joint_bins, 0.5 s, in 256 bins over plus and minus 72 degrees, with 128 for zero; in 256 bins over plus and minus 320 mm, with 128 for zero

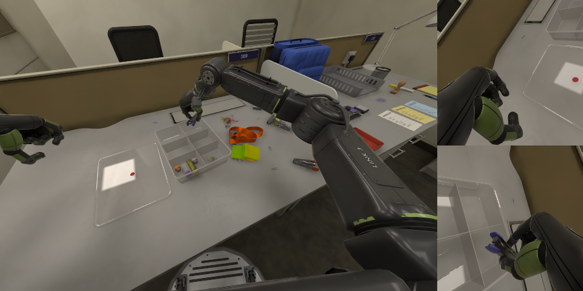R joints 91 12 -79 68 82 -63 -13, 601 45 97, 19 -9 -98, 42 91 -1, 7, tips 16 31 124, 16 61 125, 7 45 63, -10 42 56, -22 42 51. L joints 101 92 -75 116 92 -77 16, 397 403 159, -1 0 -100, -98 18 0, 17, tips 17 -24 107, 17 -69 107, 7 -43 74, -10 -40 66, -22 -39 60. Torso joints 223. Base. Head -6 46. Camera 102 -5 444, 69 -7 -72, -10 -100 0

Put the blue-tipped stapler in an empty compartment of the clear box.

127 125 127 125 126 129 129 0 128 128 128 128 128 128 128 128 128 128 128 128 128 128 128 128 128 128 128 128 128 128 46 128 128 128 128 128 128 128 128 128 128 128 128 128 128 128 128 128 128 128 128 128
